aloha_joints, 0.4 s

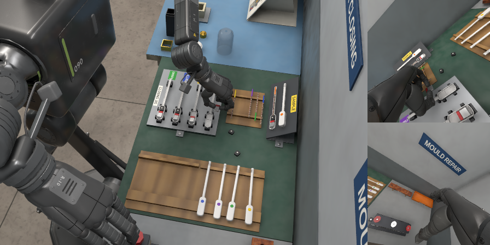R joints 40 112 -10 125 105 -73 31, 311 -383 494, 0 0 -100, 100 0 0, 96, tips 15 -12 123, 21 106 124, 4 106 125, -13 107 122, -28 104 102. L joints 34 62 -84 123 2 -65 92, 327 246 40, 0 0 -100, -99 -12 0, 3, tips 18 -33 106, 19 -58 108, 6 -45 64, -10 -41 58, -21 -41 52. Torso joints 380. Base. Camera 532 -590 1102, -22 56 -80, 93 36 0
[0.596, 1.081, -1.473, 2.142, 0.038, -1.134, 1.603, 0.03, 0.018, -0.033, 0.106, 0.019, -0.058, 0.108, 0.006, -0.045, 0.064, -0.010, -0.041, 0.058, -0.021, -0.041, 0.052, 0.705, 1.947, -0.167, 2.186, 1.830, -1.276, 0.535, 1.00, 0.015, -0.012, 0.123, 0.021, 0.106, 0.124, 0.004, 0.106, 0.125, -0.013, 0.107, 0.122, -0.028, 0.104, 0.102, 0.380, 0.000, 0.000, 0.000]

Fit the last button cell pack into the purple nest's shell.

[0.573, 0.940, -1.509, 2.138, -0.023, -1.302, 1.684, 0.00, 0.018, -0.037, 0.104, 0.019, -0.053, 0.106, 0.006, -0.045, 0.064, -0.010, -0.042, 0.057, -0.021, -0.041, 0.052, 0.706, 1.947, -0.167, 2.187, 1.830, -1.276, 0.535, 1.00, 0.015, -0.012, 0.123, 0.021, 0.106, 0.124, 0.004, 0.106, 0.125, -0.013, 0.107, 0.122, -0.028, 0.104, 0.102, 0.380, 0.000, 0.000, 0.000]
